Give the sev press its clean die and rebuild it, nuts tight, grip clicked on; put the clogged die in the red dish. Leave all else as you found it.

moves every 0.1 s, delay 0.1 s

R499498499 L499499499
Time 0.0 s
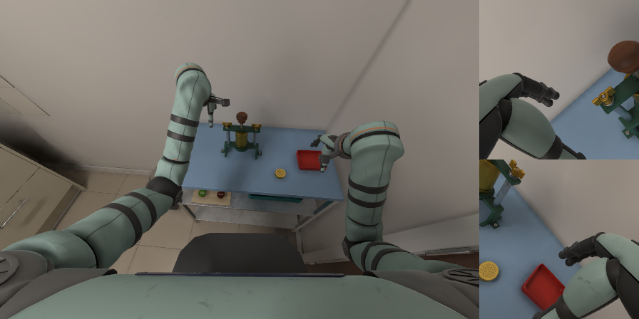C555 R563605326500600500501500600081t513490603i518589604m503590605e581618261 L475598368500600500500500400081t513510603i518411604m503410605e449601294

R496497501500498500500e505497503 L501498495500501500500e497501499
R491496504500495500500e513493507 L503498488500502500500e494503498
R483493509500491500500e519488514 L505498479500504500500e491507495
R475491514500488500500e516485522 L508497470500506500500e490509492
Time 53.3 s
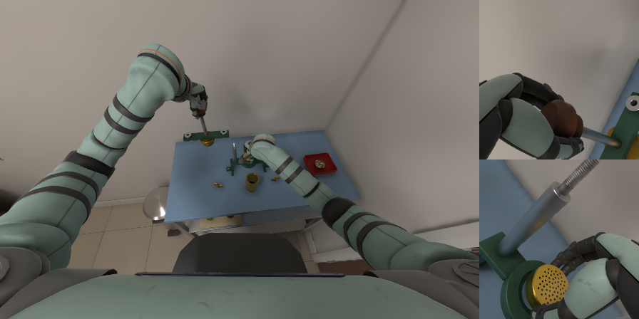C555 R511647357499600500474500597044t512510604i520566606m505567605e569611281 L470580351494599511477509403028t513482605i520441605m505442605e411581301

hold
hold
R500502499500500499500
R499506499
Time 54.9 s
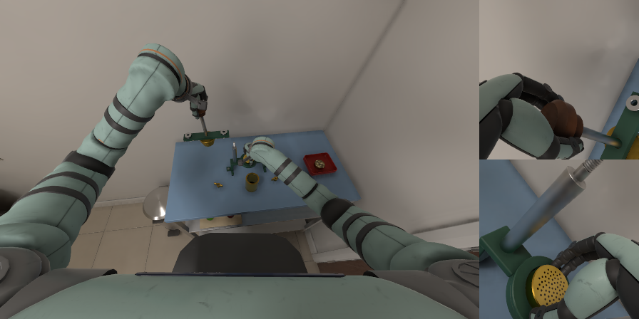C555 R511651357500600500475500597047t512507605i520567605m505567605e568611281 L470580352494599511477509403028t513482605i520441605m505442605e411581301

Rt500495500i500508500m500508500
Rt500490500i500515500m500514500
R500498498t500492500i500516499m500516500
R500492498i500509499m500513499
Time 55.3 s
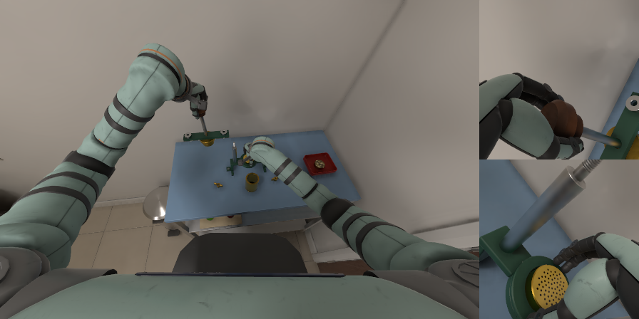C555 R511651357500600500475500597066t512500605i520579606m505577605e568611281 L470580352494599511477509403028t513482605i520441605m505442605e411581301

R501486497i500501500m500504500
R502483491i500497500m500497500
R503485482
R504492469i500498500m500497500
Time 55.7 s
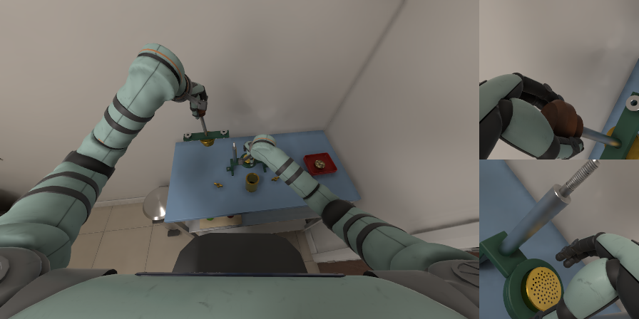C555 R511646354500600500475500597073t512497605i520582605m505583605e569611280 L470580351494599511477509403028t513482605i520441605m505442605e411581301

R506498460e513513475
R507501457
R506502460499499500500
R504501469
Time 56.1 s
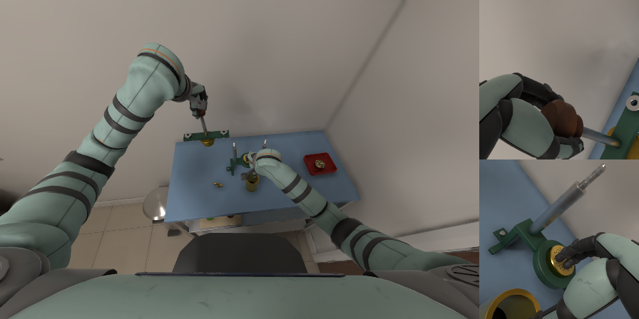C555 R513645340500600501475499597072t512497605i520581605m505582605e574617269 L470580351494599511476509403028t513482605i520441605m505442605e411581301

R503501479
R501500489
hold
hold
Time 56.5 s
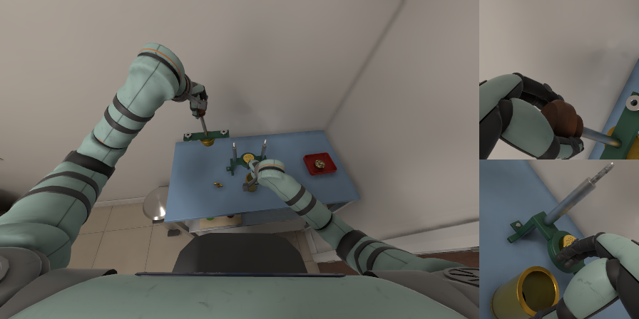C555 R514646331500600500474500597071t512497605i520581605m505582605e576620262 L470580352494599511477509403028t513482605i520441605m505442605e411581301

hold
hold
R501505498t500503500i500495500m500496500
R501512498501500500500t500504500i500494500m500495500
R500514498t500504500i500494500m500495500
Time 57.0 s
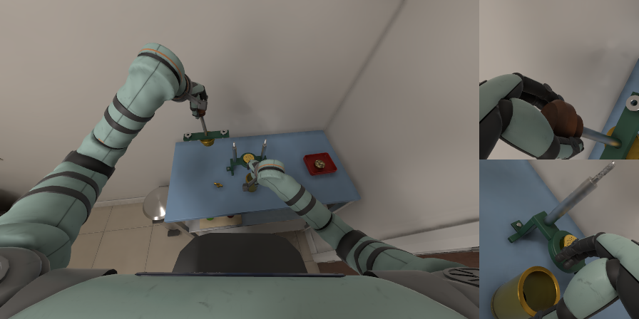C555 R514647331500600499474501597070t512498605i520580605m505581605e576620262 L470580352494599511477509403028t513482605i520441605m505442605e411581301

R501513499t500504500i500494500m500495500
R501507499t500504500i500494500m500495500
Rt500504500i500494500m500495500
Rt500504500i500500501m500495500
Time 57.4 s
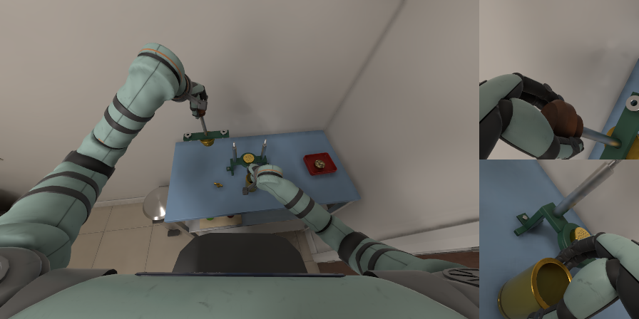C555 R514653331500600500474500597057t512503605i520572605m505574605e577620261 L470580352494599511477509403028t513482605i520441605m505442605e411581301

Rt500504500i500501500m500495500
Rt500499500m500495500
Rt501510500i500494500 Lt500489497i498507498m501503499
Rt501522498i499489499m500491498
Rt502532495i499485499m500486497
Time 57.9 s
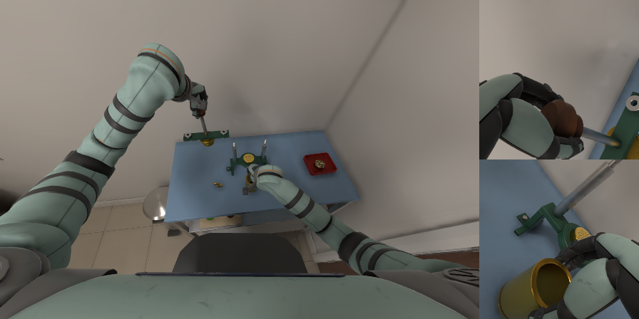C555 R514653331500600500474500597053t512505605i520571605m505570605e577620261 L470580352494599511477509403028t513482604i520441605m505442605e411581301

hold
Rt503532493i499484498m500485496
hold
R500497499
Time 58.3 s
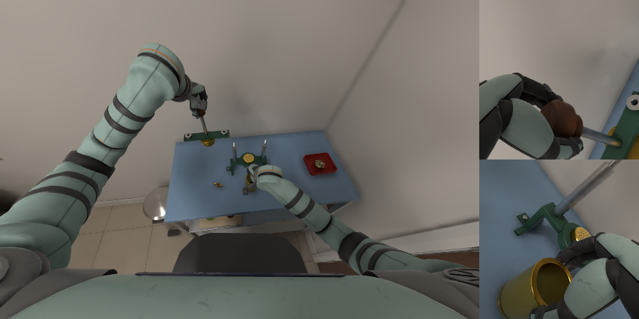C555 R514653331500600500474500597050t512507605i520570605m505569605e577620261 L470580352494599511477509403028t513482604i519441605m506442605e411581301

R500491499
R500483499
R500473498e497498507
R500463498
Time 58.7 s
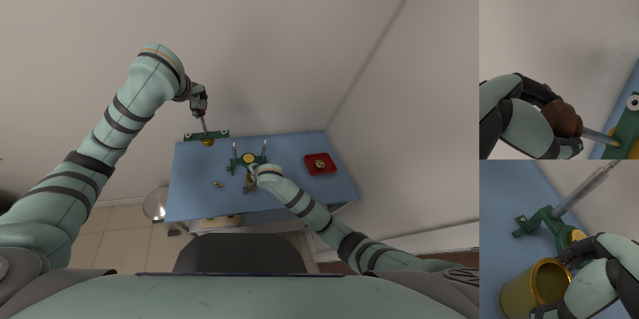C555 R514650331500600500474500597050t513507605i521570605m505569605e576620261 L470580352494599511477509403028t513482604i519441605m506442605e411581301

R500459499
R500461501
R499466510
R497472521e492488529
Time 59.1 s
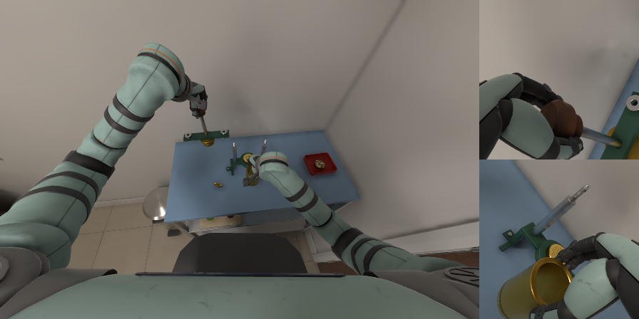C555 R514634331500600500474500597050t513507605i521570605m505569605e573619264 L470580352494599511477509403028t513482604i519441605m506442605e411581301

R496482533e496482536
R495492541e495481534
R495496541e494482530
R496498535
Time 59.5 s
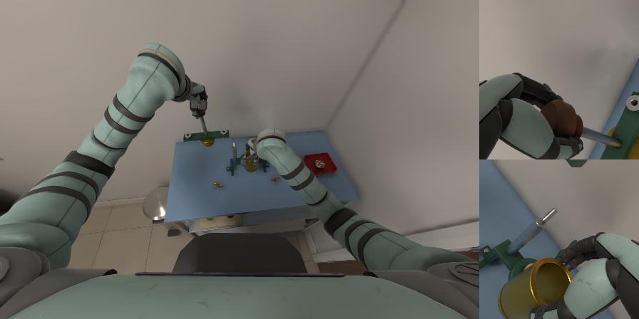C555 R512628345500600500474500597050t513507605i521570605m505569605e569613277 L470580352494599511477509403028t513482604i519441605m506442605e411581301

R498501523
R500505511
R501503503
hold
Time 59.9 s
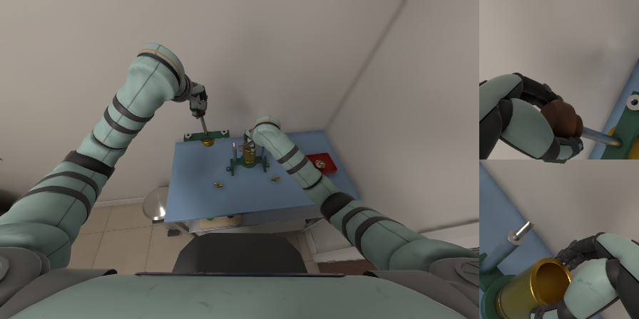C556 R511629356500600500474500597050t513507605i521570605m505569605e568608284 L470580351494599511477509403028t513482604i519441605m506442605e411581300

hold
Li500506499m500504499
hold
hold
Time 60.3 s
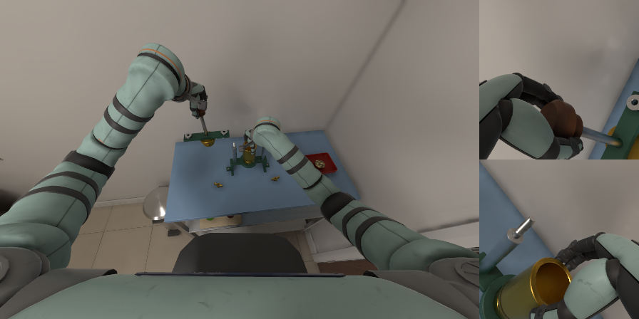C555 R511630357500600500474500597050t513507605i521570605m505569605e568608284 L470580351494599511477509403028t513482604i519441605m506442605e411581301

R500497498
R499497498
hold
hold
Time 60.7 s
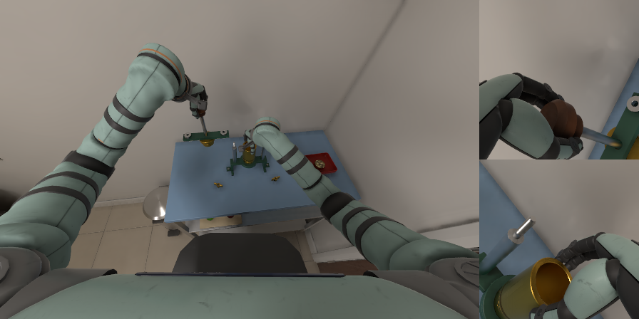C555 R511630357500600500474500597050t513507605i521570605m505569605e568608284 L470580351494599511477509403028t513482604i520441605m506442605e411581301

hold
R501501498
R502505498
R501505499
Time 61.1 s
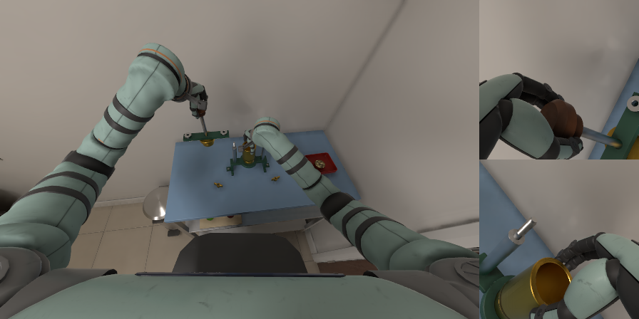C555 R511631357500600500474500597050t513507605i521570605m505569605e568608284 L470580351494599511477509403028t513482604i520441605m506442605e411581301

R501504499
hold
R501498498
Lt501490498
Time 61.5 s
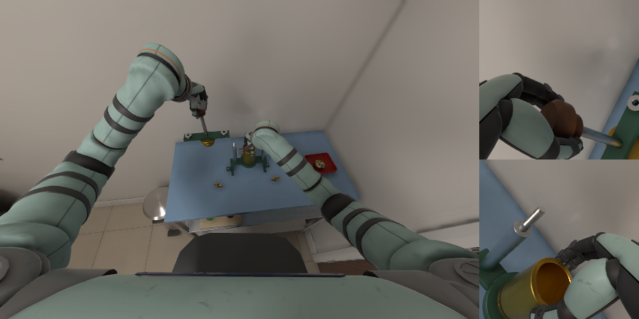C555 R511633357500600500474500597050t513507605i521570605m505569605e568609283 L470580351494599511477509403028t513482604i520441605m506442605e411581301

hold
hold
hold
hold
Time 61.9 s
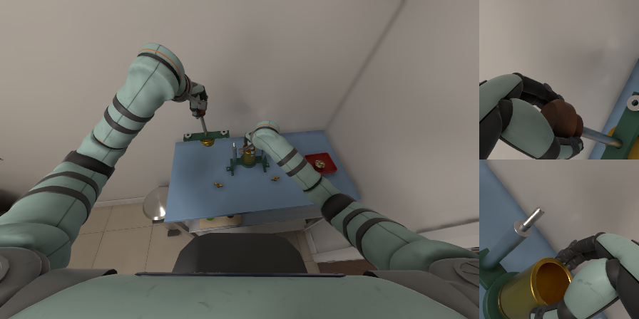C555 R511633357500600500474500597050t513507605i521570605m505569605e568609283 L470580351494599511477509403028t513482604i520441605m506442605e411581301

hold
R500499499500501500500t501516499i499492500m500492499
Rt500501500i500500501m500499500
Rt500499500i500501500m500501500
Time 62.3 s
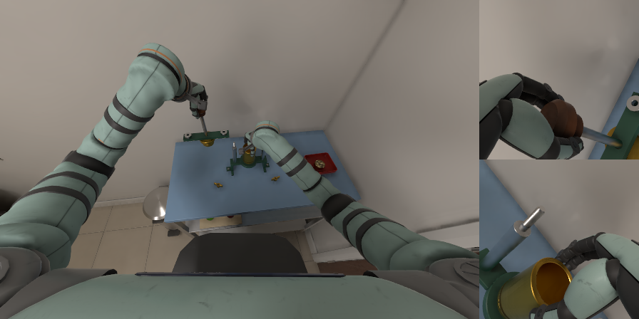C555 R511634357500600500475500597050t512507605i521570605m505569605e568609283 L470580351494599511477509403028t513482604i520441605m506442605e411581301

R500499498t500499500i500502500m500502500
Rt500499500i500502500m500502500
Rt501498500i500503500m500503500
Rt501493500i500508500m500508500
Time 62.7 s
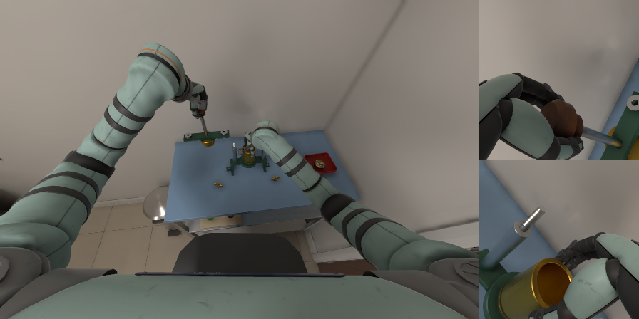C555 R511634357500600500475500597055t512504605i521572606m505572605e568609283 L470580352494599511477509403028t513482604i520441605m506442605e411581301

R501497499t501492500i500509500m500509500
R501491499t500495500i499505499
R501483498
R501474498t500501500
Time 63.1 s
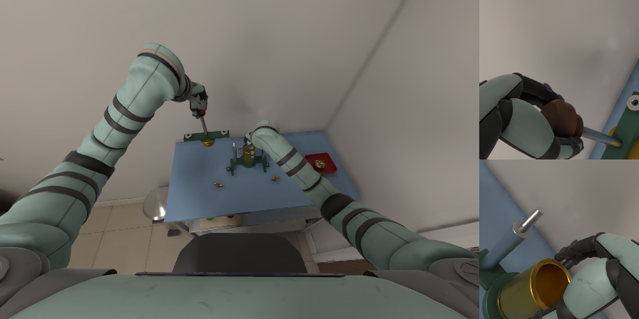C555 R511633357500600500475500597071t513497605i521581606m505580605e568609284 L470580351494599511477509403028t513482604i520441605m506442605e411581301

R504469498 L502495498
R511465497 L506495499
R519465494500499500500t500502500i500496500m500497500 L510496499
R530475487500496500500t500507500i500490500m500492500 L516496500
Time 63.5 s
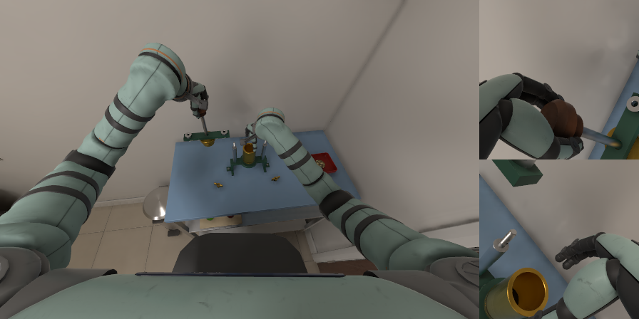C555 R512622357500600500475500597071t513497605i520581605m505581605e567607286 L471580352494599511477509403028t513482604i520441605m506442605e412581301

R540487480500494500500t500511500i500487500m500488500e532503488 L523496501
R544494476500492500500t500511500i500487500m500488500e538504482 L532495502501500501500
R544497475499491500500t500511500i500489500m500488500e537504478 L539495502
R541498476499491500500t500510500i500495500m500495500e534503477 L543496503501499501500
